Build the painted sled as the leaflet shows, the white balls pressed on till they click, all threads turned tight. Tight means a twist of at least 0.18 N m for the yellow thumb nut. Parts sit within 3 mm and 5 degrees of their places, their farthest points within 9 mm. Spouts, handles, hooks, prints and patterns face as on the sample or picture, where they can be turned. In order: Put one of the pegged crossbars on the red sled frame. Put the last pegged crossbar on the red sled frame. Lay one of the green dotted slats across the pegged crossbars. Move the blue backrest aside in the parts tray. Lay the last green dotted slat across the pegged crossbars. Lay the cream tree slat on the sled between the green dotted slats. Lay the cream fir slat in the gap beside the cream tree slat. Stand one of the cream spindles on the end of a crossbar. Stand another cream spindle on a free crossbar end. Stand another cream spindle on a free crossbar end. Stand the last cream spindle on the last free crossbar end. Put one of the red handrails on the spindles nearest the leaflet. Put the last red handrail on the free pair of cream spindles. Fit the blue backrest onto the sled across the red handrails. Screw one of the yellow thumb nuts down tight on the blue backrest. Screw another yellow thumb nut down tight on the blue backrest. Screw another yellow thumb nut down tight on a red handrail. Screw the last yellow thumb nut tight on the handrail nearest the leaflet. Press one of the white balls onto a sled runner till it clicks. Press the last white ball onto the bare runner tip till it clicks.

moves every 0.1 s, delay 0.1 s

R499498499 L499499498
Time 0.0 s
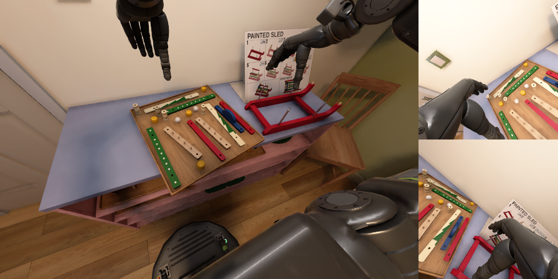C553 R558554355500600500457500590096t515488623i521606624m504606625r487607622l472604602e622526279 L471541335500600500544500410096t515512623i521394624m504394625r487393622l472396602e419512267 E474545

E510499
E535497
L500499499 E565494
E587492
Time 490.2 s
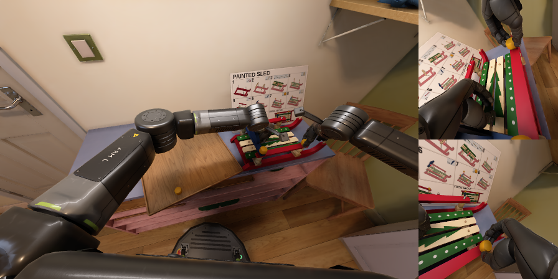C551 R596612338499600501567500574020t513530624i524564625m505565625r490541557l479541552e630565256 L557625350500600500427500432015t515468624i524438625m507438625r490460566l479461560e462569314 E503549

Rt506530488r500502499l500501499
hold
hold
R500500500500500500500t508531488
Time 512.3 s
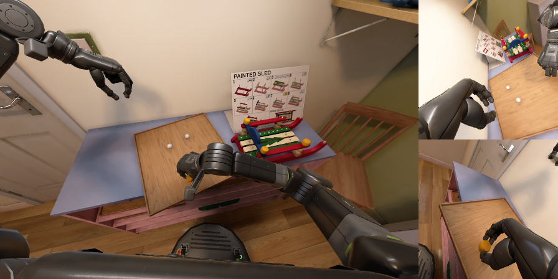C551 R482623307500600500415501553021t515529625i524566625m506564625r490542556l478541551e573606289 L428567350500600500417500444016t515469625i524438625m506438625r490460566l479461560e373549277 E503549

R552474534 L565515498500498500500
R552474534 L565515498500497500500e520501526
R552474534 L565515498501497500500e524499528
R552475534 L565514498501497500500e528500530
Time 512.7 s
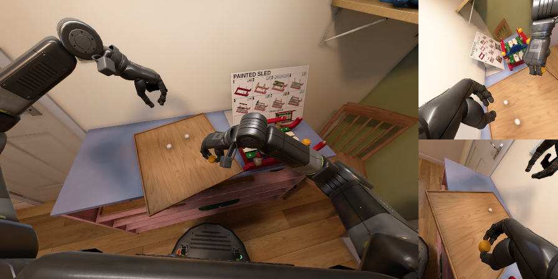C551 R503613322500600499415501553021t515529624i523566625m506564625r490543556l478542551e591596289 L454574350499600499419499441016t515469625i524438625m506438625r490460566l479461560e379551287 E503549

R552475534 L566515497500497499500e532502531
R552475533 L566515498500497499500
R552474534501501500500 L565515498501497500500
R552475533 L565515498501497500500
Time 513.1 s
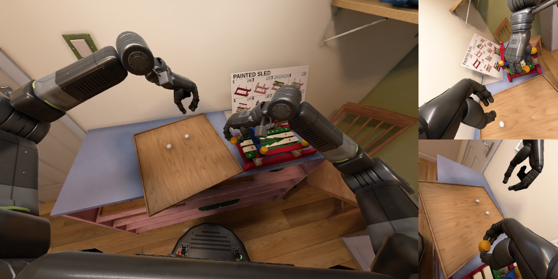C551 R524603336500600499415501553021t515529624i523566625m506564625r490543556l478542551e603586286 L481581350500600499421499438016t515469625i524438625m506438625r490460566l479461560e392551300 E503549

R552475534 L565515498501497500500
R551475533 L564515498500497500500e553502524
R550475533 L563515498500497499500e555501520
R551474534 L564515498501497499500e557502516
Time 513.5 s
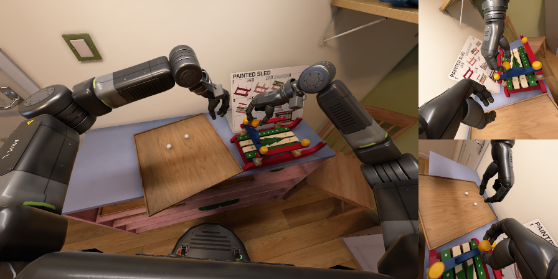C551 R546592351500600500416500554021t515529624i523566625m506564625r490543556l478542551e609579284 L508588350499600499424499435016t515469625i524438625m506438625r490460566l479461560e412552311 E503549

R550475533 L563515498e559504512
R551477534 L563515498501498500500e560506507
R551482534t500511497 L563516498500497500500e562507502
R550495534 L561519498500497499500e561509497
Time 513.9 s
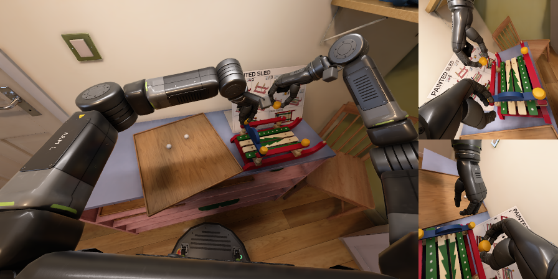C551 R567583366500600500416500554021t515529624i523566625m506564625r490543556l478542551e608570288 L535594349499600500426499432016t515469625i524438625m506438625r490460566l479461560e437554317 E503549

R546513531 L555526499501498499500e557512493
R534533523 L539537499e542518492
R519545513 L520546499501499500500
R507545505 L506544500
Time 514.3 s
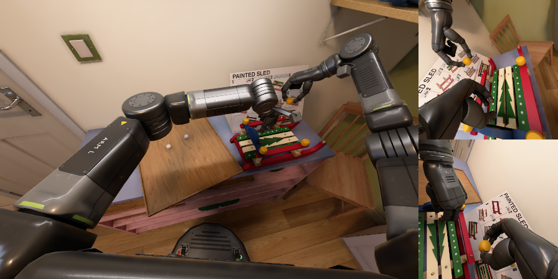C551 R584591377500600499416500553021t515529624i523566625m506564625r490543556l478542551e602564294 L555607349499600500428499431016t515469625i524438625m506438625r490460566l479461560e459558315 E503549

R501535501 L500535500
R499522499 L498524500
R499513499 L498516499
R499506499 L499510498
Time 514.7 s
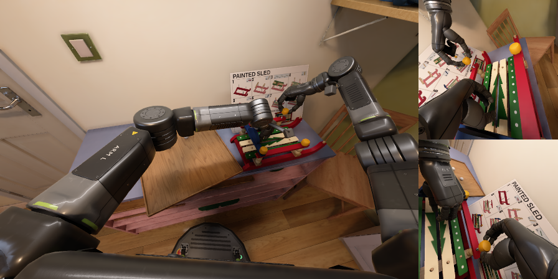C551 R586604378500600500416500554021t515529624i523566625m506564625r490543556l478542551e602570293 L557621349499600500429499430016t515469625i524438625m506438625r490460566l479461560e462567313 E503549

R498503499 L499508499
L499505499
hold
L498500499
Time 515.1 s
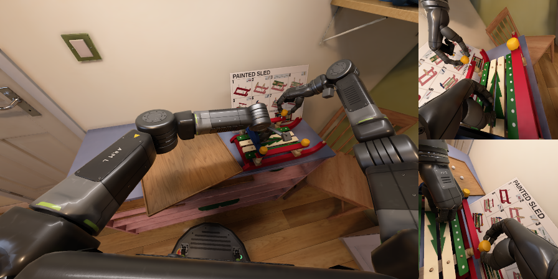C551 R585606378500600500416500554021t515529624i523566625m506564625r490543556l478542551e602571293 L557625349499600500429499430016t515469625i524438625m506438625r490460566l479461560e463569312 E503549

R499498498
hold
L499498499
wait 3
R497498498 L498498499
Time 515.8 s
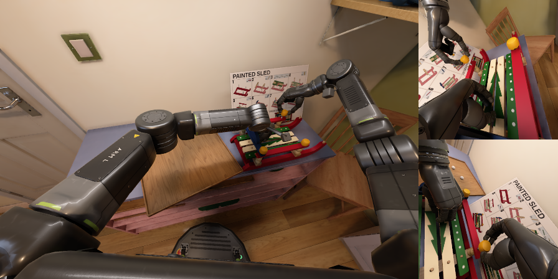C551 R585606378500600500416500554021t515529624i523566625m506564625r490543556l478542551e602571293 L556625349499600500429500430016t515469625i524438625m506438625r490460566l479461560e462569312 E503549

L497498499
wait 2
L499499499
hold
L499500499
L498503498
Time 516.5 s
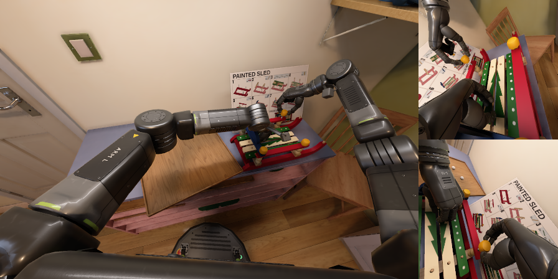C551 R585606378500600500416500554021t515529624i523566625m506564625r490543556l478542551e602571293 L556625349499600500429500430016t515469625i524438625m506438625r490460566l479461560e462569312 E503549

L498505498
L497507497
L497510497
L496512498
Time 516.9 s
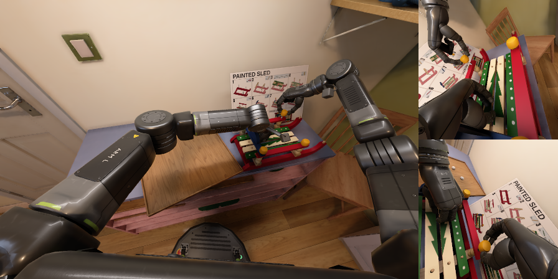C551 R585606378501600500416500554021t515529624i523566625m506564625r490543556l478542551e602571293 L556625349500600500428500430015t514467624i524438625m506438625r490460566l479461560e462570313 E503549

L496514498t501502500
L496515498t502503500
hold
Lm500499500
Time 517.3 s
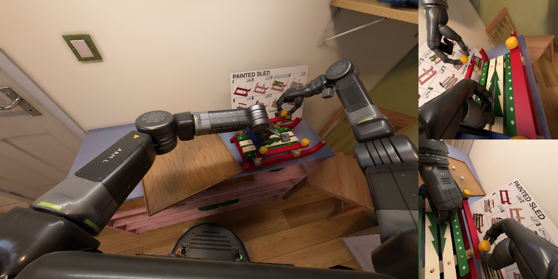C551 R585606378501600500416500554021t515529624i523566625m506564625r490543556l478542551e602571294 L556625349499600500428499430014t514467624i524438625m506438625r490460566l479461560e462570313 E503549

Lt503503501m500499501
hold
Lm500498501
Lt504504501
R499500500 L495515498m500498501
R499502500500501500500 L495516498t504505502
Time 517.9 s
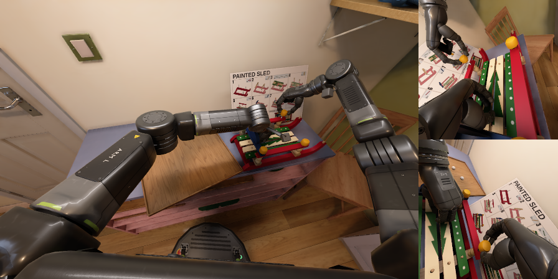C551 R585606378501600500416500554021t515529624i523566625m506564625r490543556l478542551e602571293 L556625349499600500428499430015t514467624i524438625m506438625r490460566l479461560e463570313 E503549

R499503500 Lt505505502
R499502500 Lm500498502
R500501500 Lt505506502
R500502500
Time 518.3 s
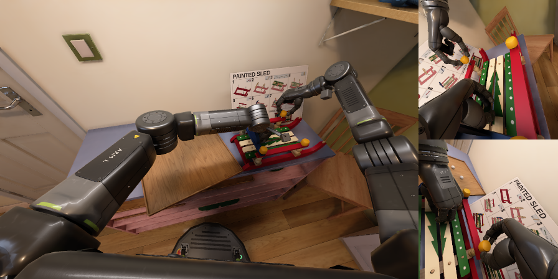C551 R585607379500600500416500554021t515529624i523566625m506564625r490543556l478542551e602572293 L556625349499600500428499430014t514467624i524438625m506438625r490460566l479461560e463570313 E503549

R500502500 Lt505507502
R499502500 Lt506507502
R499503500
R499504500 Lt506508502
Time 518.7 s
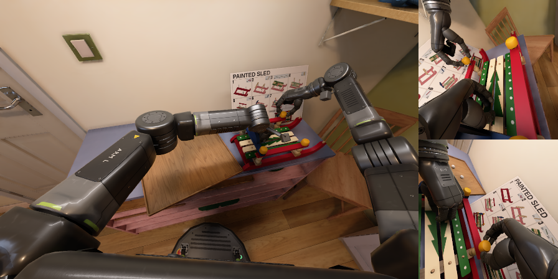C551 R585608378500600500416500554021t515529624i523566625m506564625r490543556l478542551e602573293 L556625349499600500428500430014t514467624i524438625m506438625r490460566l479461560e462570313 E503549

R499503500
hold
Lt506509502m500497501
hold
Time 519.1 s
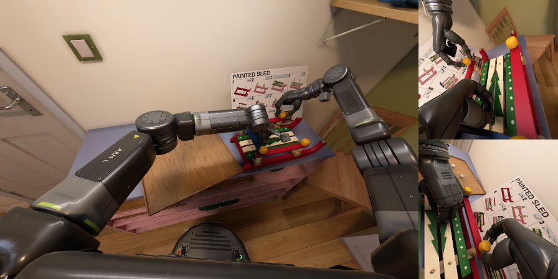C551 R585609379500600500416500554021t514529624i523566625m506564625r490543556l478542551e602573293 L556625350499600500428500430014t514467624i524438625m506438625r490460566l479461560e462570313 E503549

hold
R499502500499508500500 Lt507510502
R499502500499518500500
R500502500500532500500
R499501499500543500500 Lt507511502
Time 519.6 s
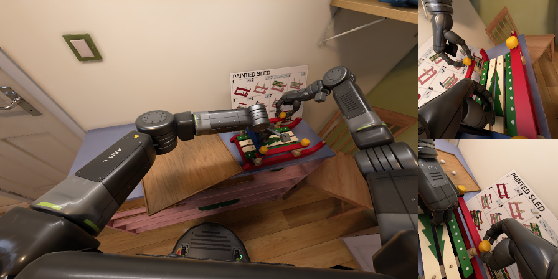C551 R585610379501600499427501568021t514529624i523566625m506564625r490543556l478542551e604575291 L556625350499600500428499430015t515467624i524438625m506438625r490460566l479461560e463570313 E503549

R498499499500548500500
R498499499500549500500
R498499500500550500500 Lt507511502
R498499500500552500500
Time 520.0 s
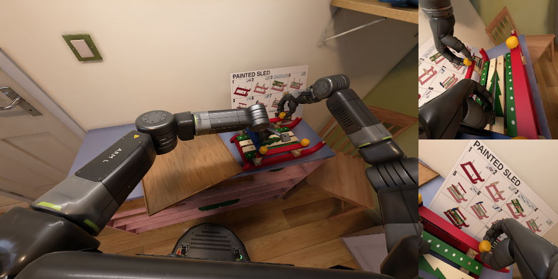C551 R585610378500600499486501599021t514529624i523566625m506564625r490543556l478542551e610579283 L556625350499600500428499430015t515468624i524438625m506438625r490460566l479461560e462570313 E503549

R498499500500555500500
R498499500500557500500 Lt507512503m500497502
R498499500499559499500
R498499500499560499500
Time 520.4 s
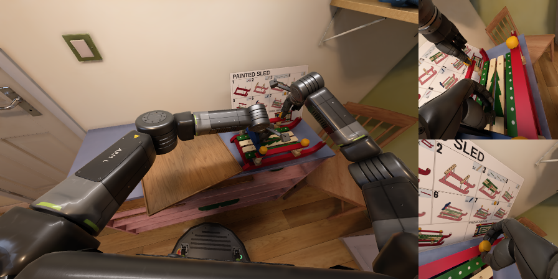C551 R585610378499600500560501580021t514529624i523566625m506564625r490543556l478542551e604582287 L556625350499600500428499430015t515468624i524438625m506438625r490460566l479461560e462570313 E503549

R498499500499554499500
R498499500499534499500 Lt506513502
R499499499499513500500
R499499499
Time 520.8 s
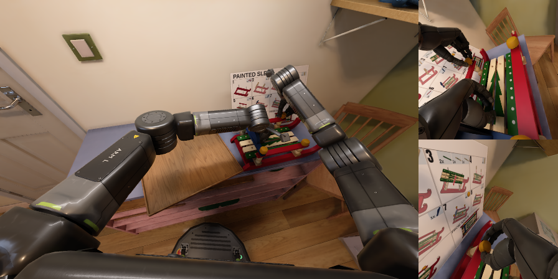C551 R585610378500600500595500531021t514529624i523566625m506564625r490543556l478542551e589581298 L556625350499600501428500430015t516468624i524438625m506437626r490460566l479461560e463570313 E503549

Lt505513502
Lm501497501
Lt505513502
hold
R498500501
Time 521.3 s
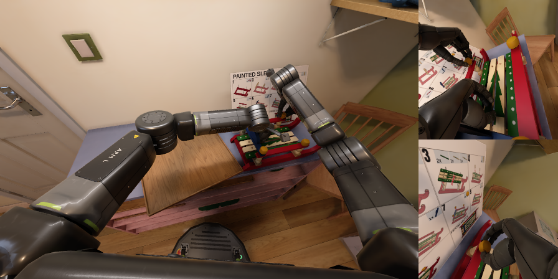C551 R585610378499600500595501530021t514529624i523566625m506564625r490543556l478542551e588580299 L556625350499600500428500430016t516468624i524438625m507438625r490460566l479461560e463570313 E503549

hold
Lt504513502m500497501
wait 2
R499500499500498500500t502508498i500496499m501496498 Li500499501
R499500499500496500500t500502500i500499500m500499500 Lm500497501
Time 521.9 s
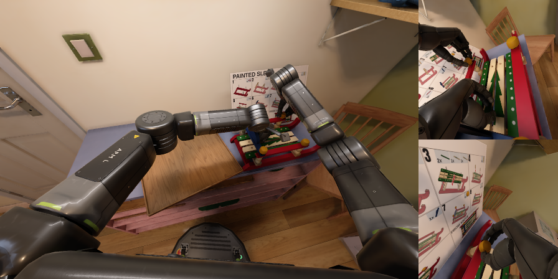C551 R585610379499600500595501530021t513529624i523566625m506564625r490543556l478542551e588580299 L556625350499600500428500430016t516468624i524438625m506438625r490460566l479461560e462570313 E503549

R499500499500489500500t500499500i500501500m500501500
R499500499500481500500t500498500i500501500m499501500
R499500499500465500500t500498500i500502500m500502500e530503480
R499499500500451500500t500497500i500502500m500502500
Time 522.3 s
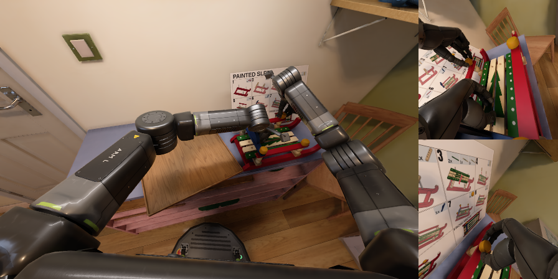C551 R585610378499600500590501544024t513528624i524567625m505566625r490543556l478542551e592582296 L556625350500600501428500430016t515469624i523439625m506437625r490460566l479461560e462570313 E503549

R500499500500443500500t500497500i500503500m500503500
R500498500500442501500i500502500 Lm500498501
R500498499501444501500t500498500i500499500m500502500 Lt504513502i501497500
R499498500501446501500t501499500i500499500r500500503l500499504e520488486
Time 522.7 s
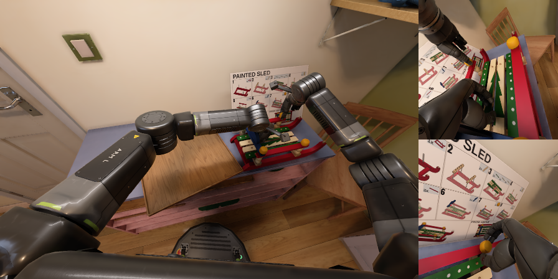C551 R585610378500600498535501594030t513525624i524570625m505569625r490543556l478542551e606582286 L556625350500600501428500430016t515469624i523439625m506437625r490460566l479461560e462570313 E503549

R500499500501449501500t501499500m501501500r500498506l500499503 Lt503513502m500499500
R501498501501451501500i500501500r500496505l501498506 Lm500499501
R500499500500451501500t501499500r500498505
R499499500500450500500r500501503l500500503 Lt503512503m500500501
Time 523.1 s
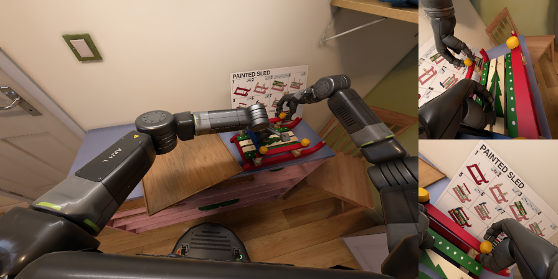C551 R585610378500600499462501592031t514524624i524569625m506571625r490541561l478540555e610578283 L556625350499600500428500430017t515469624i524437625m506436625r490460566l479461560e462570313 E503549

R499498500501454500500r500501503l500500502 Li500499501
R499498500501471500500r500500502
R499499500
Rr500499501l501500501 Lt503513502i500501500m500501500
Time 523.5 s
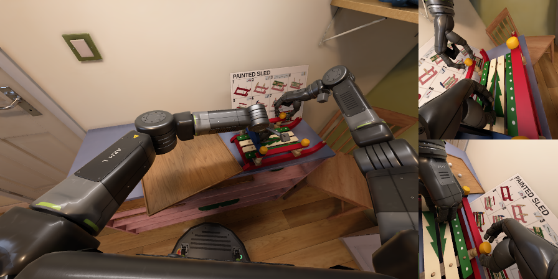C551 R585610378500600500417500555033t515523624i524570625m506571625r490541565l478539559e603573292 L556625350500600501428500430017t515468625i524436626m506436626r490460566l479461560e462570313 E503549

hold
Rr500500501
Li499501500m500501500
hold
R500500500 Lm500501499
Lt503512501i500501499
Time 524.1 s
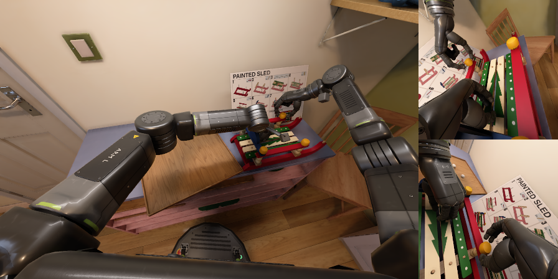C551 R585610378501600500416501554032t515523624i524570625m506571625r490540566l479539560e602573293 L556625350500600501428501430017t515469624i524437626m506437626r490460566l479461560e462570313 E503549

hold
hold
Lt504511502i500501500
Rm500499500
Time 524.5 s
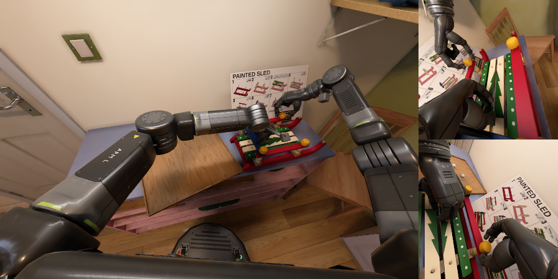C551 R585610378501600500416501554032t515523624i524570625m506571625r490540566l479539560e602573293 L556625350499600500428500430017t514470624i524438625m506438625r490460566l479461560e462570313 E503549

R499499499500501500500t500505500i500496500m500495500 Lt504510502
R500499499500503500500
R500499500500508500500i500496500m500495500 Lt504509502
R499499500500514500500t500504500i500496500m500495500
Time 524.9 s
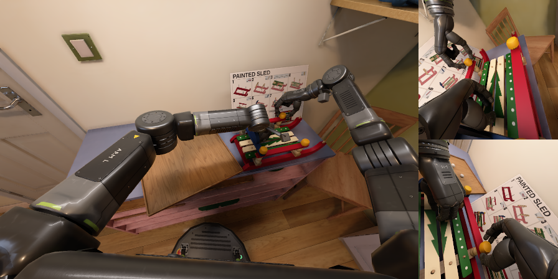C551 R585610378501600500417501555026t515526624i524567625m506567625r490540566l479539560e602573292 L556625350500600500428500430017t515470624i524438625m506438625r490460566l479461560e462570313 E503549

R499499499500525500500t500499500i500496500m500495500
R499499499500537500500i500495500m500500499 Lt504508502
R499500499500546500500t501507498i500498499m500497498
R500500499500549500500t502515496i499496498m500493497r500500497l500500498
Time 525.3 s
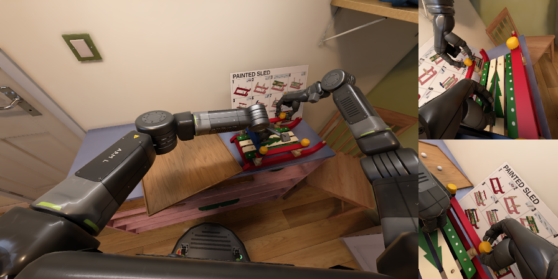C551 R585610378501600499440501580024t514525625i524564626m506565626r490540566l479539560e608577286 L556625350500600500428500430017t515469624i524438625m506438625r490460566l479461560e462570313 E503549

R500499499500549500500t503522494i498493497m499489496 Lt504508502
R499499500500551500500i498491497r500500497l500500497
R499499500500554500500m499489496r500500497 Lt504507502
R499499500500557500500m500489496r500500497l501500498
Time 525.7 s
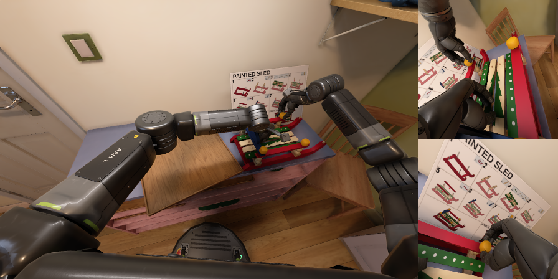C551 R585610378500600499507501600021t515529624i524565625m506565625r490540563l479540558e610579283 L556625350500600500428500430017t515469624i524437625m506438625r490460566l479461560e462570313 E503549

R499499501500559500500t501518494i499490497r500500497l501501498
R499499501499559500500r500500497l501501498 Li500502500
R499499500499558500500
R499499499499542499500r500501497l500500498 Lt504507502
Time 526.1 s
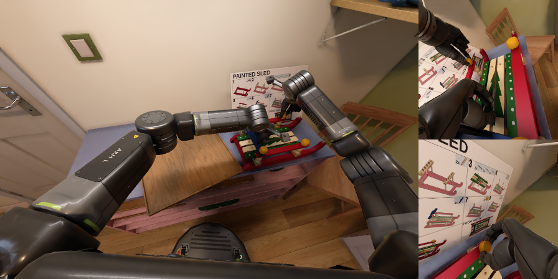C551 R585610378499600500578501563021t515529624i524565625m506564625r490540560l479540555e598581293 L556625350500600501428500430016t515469624i524437625m506438625r490460566l479461560e462570313 E503549

R499499499499519499500
Rl500500498 Li500502500
hold
R499499499500500500500r499501499l500501498 Lt503507502
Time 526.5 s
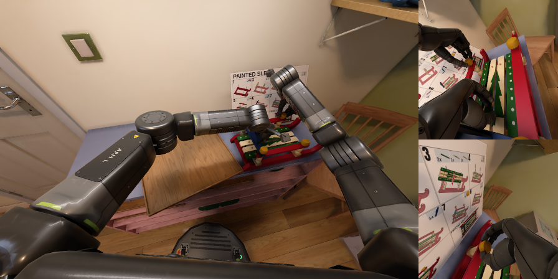C551 R585610378499600500595501530021t515529624i524565625m506564625r491541557l479540553e589580299 L557625349500600501428500430016t515469624i524437626m506438625r490460566l479461560e463570313 E503549

hold
hold
R499499500500498500500t500512497i499494499m500493498 Li499502500
R499499500500495500500t500503500i500499500m500498500
R499499499500489500500t500499500i500501500m500501500l500500501
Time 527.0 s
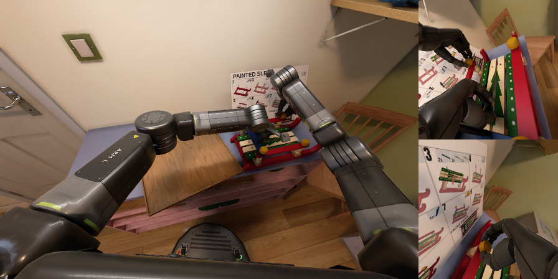C551 R585610378500600500595500532021t515529624i524565625m506565626r490542556l478541551e589580299 L557625350500600501428501430016t515468624i524437626m506438625r490460566l479461560e462570313 E503549

R500500500500481500500t500499500i500501500m500501500 Li500503499
R500500500500465500500t499498499i500502499m500502499
R500500500500451501500t499498500i500502500m500503500e538502472
R500499500500443501500t499496500i500503500m500504500 Li500499500
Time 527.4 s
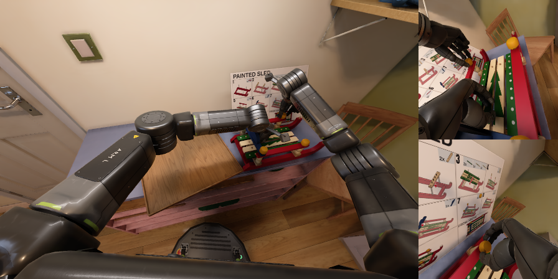C551 R585610378500600500577500564025t516527624i525567625m506567626r490542557l478541552e596581294 L556625349500600500428500430014t515467624i524440625m506438625r490460566l479461560e462570313 E503549

R499499500500442500500t500497500m500503500 Li500498500
R499499500500444500500m500502500r500500502l501499502
R499499500501448501500i499501500r500499504e518490486 Lt503509502
R500499501501450501500r500499503l501497504 Li500499500
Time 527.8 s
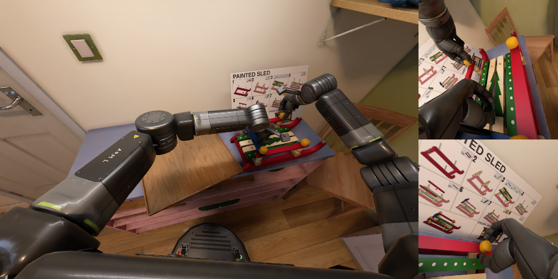C551 R585610378501600499507501600032t515523624i525569625m506570626r490542558l478541553e609580284 L556625350499600500428500430014t515467624i524438625m506438625r490460566l479461560e462570313 E503549

R500499501501451501500r500499506l501499505
R499499501500451501500l500499504 Lt503510501
R499499501500450501500r500500504 Lt503510502
R500499501500452500500r500500502l500500502
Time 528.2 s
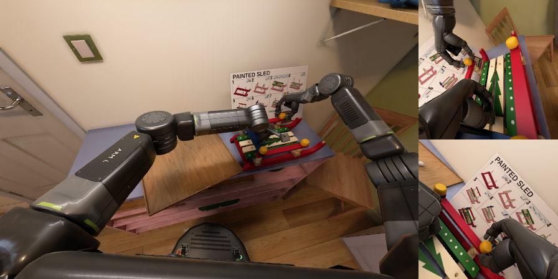C551 R585610378501600499441501581032t515523624i524570625m506570626r490541564l478539558e610577285 L556625350499600500428499430015t514467624i524438625m506438625r490460566l479461560e462570313 E503549

R498499501501469500500r500500502 Lt503510502
R498499500
R500500499500498500500
hold
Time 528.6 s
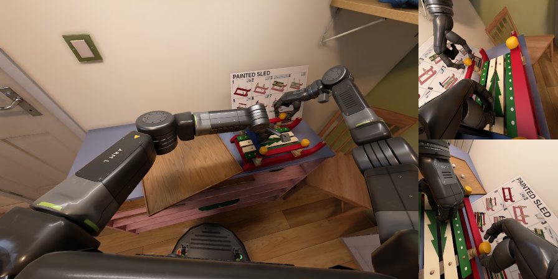C551 R585610378500600500416500554032t515523624i524570625m506570626r490541566l478539559e602573293 L556625349499600500428499430015t514468624i524438625m506438625r490460566l479461560e463570313 E503549

hold
hold
R499499500500502499500t500504500i500496500m500494499 Lm500499501
R499499500500504499500
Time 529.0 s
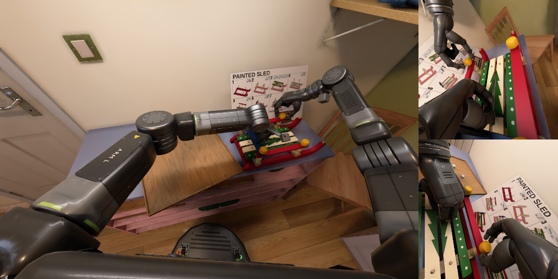C551 R585610378500600500416500554032t515523624i524570625m506570626r490541566l478539559e602573293 L556625349499600500428499430015t514468624i524438625m506438625r490460566l479461560e463570313 E503549

R500500500500510500500i500496500m500495500
R500500500500518500500t500498500i500495500m500496500 Lt504510502
R500500500500531500500m500501500
R499500499500542500500i500495500m500501500
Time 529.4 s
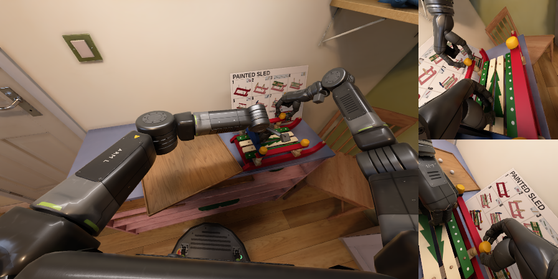C551 R585610379501600499428501570025t515525624i524565625m506565625r490541566l478539559e605575290 L556625349499600500428499430015t514468624i524438625m506438625r490460566l479461560e463570313 E503549

R500499499500547500500t500505499i500498499m500497499
R500499499500549500500t501513498i499495498m500493498r500500497l501501498
R500500500500550500500t501520495i498492497m500489496 Lm500498501
R500500500500553500500i498491497m500489496r500500497l501500497
